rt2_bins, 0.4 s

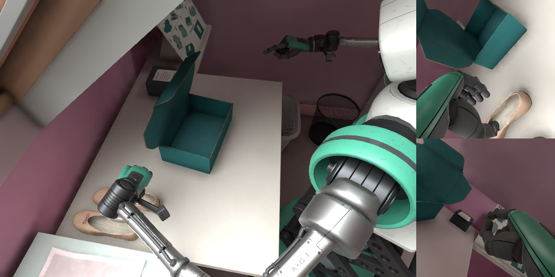R 547 -299 854, 51 44 -74, 57 47 67, 0, tips 33 78 94, 29 110 121, 6 40 64, -10 38 59, -22 37 55. L 509 450 828, 28 13 -95, -42 91 0, 44, tips 15 -18 124, 21 -77 126, 4 -76 125, -13 -77 122, -27 -78 109. Base. Camera 104 581 1539, 43 -45 -78, -74 -67 -2

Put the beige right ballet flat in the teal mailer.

0 128 128 128 128 128 128 254 128 128 128 128 128 128 128 128 128 128 128 128 128 128 128 156 147 110 131 122 144 138 128 128 128 128 128 128 128 128 128 128 128 128 128 128 128 128 128 128
